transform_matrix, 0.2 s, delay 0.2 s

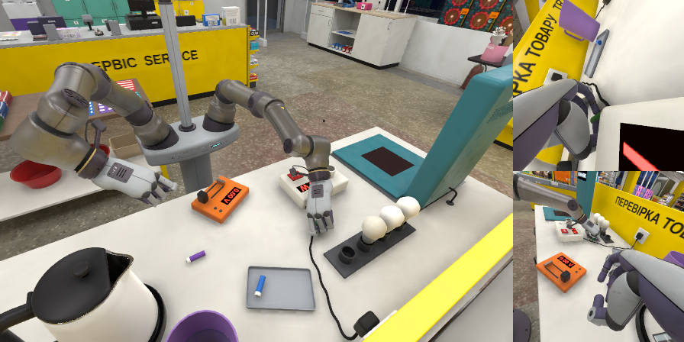R 587 -285 152, -23 25 -94, 74 68 0, 7, tips 17 31 113, 25 71 115, 6 36 98, -11 31 88. L 825 109 -3, 44 19 -88, -58 80 -12, 0, tips 18 -36 112, 24 -63 114, 5 -33 91, -11 -29 80. Camera 1084 -318 600, -63 43 -64, 54 84 2
right matrix: -0.634 0.737 -0.234 0.587 0.693 0.676 0.252 -0.285 0.344 -0.003 -0.939 0.152; gripper: 0.007; thumb: 0.017 0.031 0.113; index: 0.025 0.071 0.115; middle: 0.006 0.036 0.098; ring: -0.011 0.031 0.088
left matrix: -0.684 -0.583 0.438 0.825 -0.563 0.804 0.190 0.109 -0.463 -0.117 -0.879 -0.003; gripper: 0.000; thumb: 0.018 -0.036 0.112; index: 0.024 -0.063 0.114; middle: 0.005 -0.033 0.091; ring: -0.011 -0.029 0.080

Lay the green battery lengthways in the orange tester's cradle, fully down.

right matrix: -0.634 0.737 -0.235 0.587 0.693 0.676 0.252 -0.284 0.345 -0.003 -0.939 0.152; gripper: 0.006; thumb: 0.017 0.031 0.112; middle: 0.005 0.036 0.098
left matrix: -0.684 -0.583 0.438 0.825 -0.563 0.804 0.190 0.109 -0.463 -0.117 -0.878 -0.001; thumb: 0.018 -0.037 0.112; index: 0.024 -0.061 0.114; middle: 0.005 -0.033 0.089; ring: -0.011 -0.029 0.078
